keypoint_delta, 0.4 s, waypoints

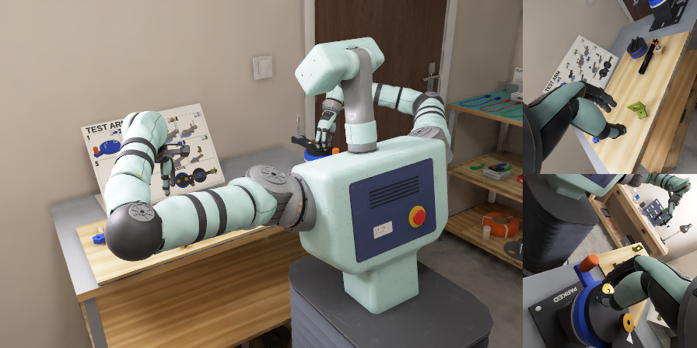R 185 534 1389, 0 100 0, -64 0 -77, 17, tips 15 26 104, 18 53 105, 4 56 105. L -248 462 984, 0 100 0, 8 0 -100, 32, tips 12 -17 105, 20 -62 106, 6 -62 105. Base. Camera 692, -2 41 91, 100 5 0

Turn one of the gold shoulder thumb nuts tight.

R498500503496500507503500492t500498500i500502500m500501500 L500500501500501495500501504t500501500m500500500 B500499500
